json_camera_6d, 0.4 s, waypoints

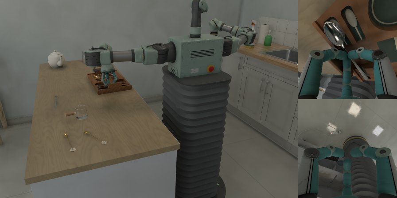R 513 -361 2043, 2 91 40, 34 37 -86, 17, tips 0 -16 133, 14 8 133, -15 8 132. L -254 -86 1647, 14 99 7, -34 -2 94, 1, tips 0 10 133, 7 -5 133, -6 -5 133. Base. Camera 1598, -1 -91 -41
{"right": {"position": [0.513, -0.361, 2.043], "rotation": [0.941, -0.154, 0.301, 0.337, 0.374, -0.864], "gripper": 0.017, "thumb": [0.000, -0.016, 0.133], "index": [0.014, 0.008, 0.133], "middle": [-0.015, 0.008, 0.132]}, "left": {"position": [-0.254, -0.086, 1.647], "rotation": [-0.932, 0.153, -0.330, -0.337, -0.024, 0.941], "gripper": 0.001, "thumb": [0.000, 0.010, 0.133], "index": [0.007, -0.005, 0.133], "middle": [-0.006, -0.005, 0.133]}, "base": [0.000, 0.000, 0.000]}

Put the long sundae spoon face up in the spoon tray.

{"right": {"position": [0.513, -0.361, 2.043], "rotation": [0.941, -0.153, 0.301, 0.337, 0.376, -0.863], "gripper": 0.017, "thumb": [0.000, -0.016, 0.133], "index": [0.014, 0.008, 0.133], "middle": [-0.014, 0.008, 0.133]}, "left": {"position": [-0.255, -0.084, 1.646], "rotation": [-0.932, 0.153, -0.329, -0.337, -0.026, 0.941], "gripper": 0.000, "thumb": [0.000, 0.006, 0.131], "index": [0.003, -0.002, 0.130], "middle": [-0.001, -0.001, 0.129]}, "base": [0.000, 0.000, 0.000]}
